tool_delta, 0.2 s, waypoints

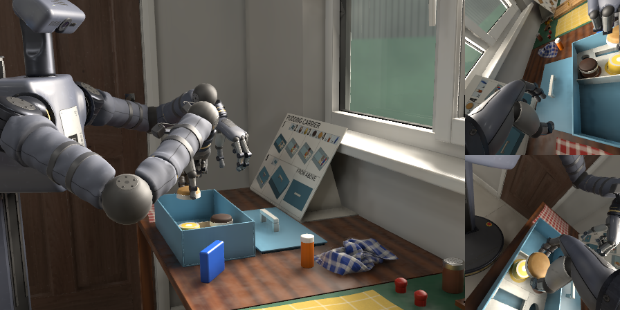R -118 356 1389, 0 100 0, -31 0 95, 54, tips 15 11 124, 24 80 125, 6 78 126, -10 43 56, -22 42 51. L -13 340 1614, 0 100 0, -78 0 62, 53, tips 15 -13 124, 24 -80 125, 6 -81 126, -10 -40 66, -21 -39 60. Base. Camera 508, -1 19 98, 100 3 0

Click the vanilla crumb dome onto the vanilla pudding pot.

R501505544499501500486t500512499i500495500m500493498r500500500l501499501 L500500500500500500501t500501500i500500500m500500500r500500500l500500500 B500500500
